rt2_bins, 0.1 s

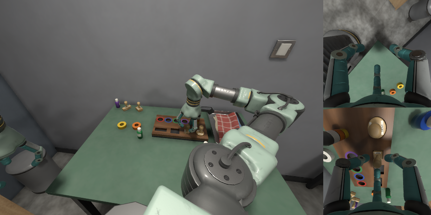R 190 -577 76, 5 -6 -100, 19 98 -5, 40, tips 0 -29 146, 24 14 146, -24 14 146. L 532 -41 183, 16 13 -98, 98 6 17, 67, tips 0 41 146, 36 -21 147, -36 -21 146. Base. Head -60 34. Camera 68 -80 533, 41 -71 -57, -87 -50 0

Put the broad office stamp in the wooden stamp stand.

0 128 128 128 128 128 128 176 128 128 128 128 128 128 128 128 128 128 128 128 128 128 128 135 128 128 128 128 128 128 128 128 128 128 128 128 128 128
